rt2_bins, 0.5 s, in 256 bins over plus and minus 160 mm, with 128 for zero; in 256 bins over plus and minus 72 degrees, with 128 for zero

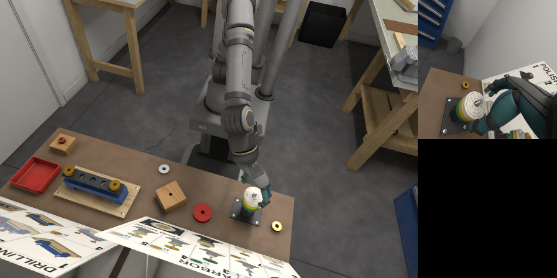R 457 175 131, 0 0 -100, 65 76 0, 64, tips 12 1 104, 20 77 106, 6 77 105. Base. Camera 826 100 740, -63 -11 -77, -27 96 9

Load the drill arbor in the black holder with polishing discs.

0 132 46 109 128 128 117 104 128 132 128 128 123 128 128 124 128 128 128 128
